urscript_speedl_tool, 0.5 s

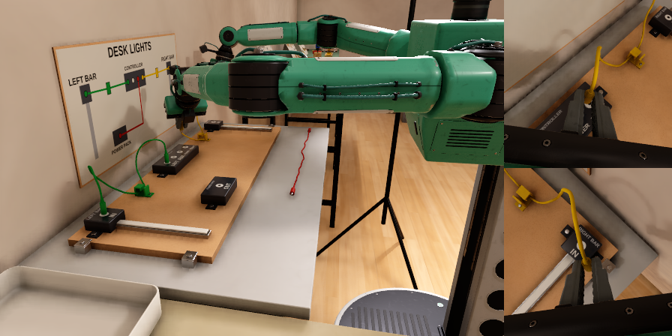R -140 275 1459, -26 95 -17, -64 -4 76, 10. L -215 302 1112, -28 71 65, 92 1 39, 10. Base. Camera 425, 0 37 93, 100 1 0

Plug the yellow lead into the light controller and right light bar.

speedl(in_tool([-0.005, -0.018, 0.094, -0.14, 0.76, 0.37]), a=5) # right
rq_move(255) # right
speedl(in_tool([-0.029, 0.017, 0.053, 0.17, -0.01, -0.18]), a=5) # left
rq_move(254) # left
set_base([0.000, 0.000, 0.000])
